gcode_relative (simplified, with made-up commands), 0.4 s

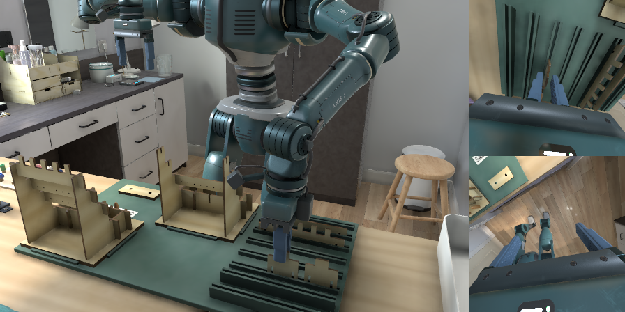R 298 -198 312, 1 0 -100, 0 -100 0, 110. L 526 436 71, 0 0 -100, -97 -26 0, 17. Base. Camera 1035 727 487, -73 -57 -38, -61 79 -1

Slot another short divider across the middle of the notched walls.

T2 G91 G1 X0.1 Y0.2 Z-8.2 A0.0 B0.1 C-0.5 S17.2
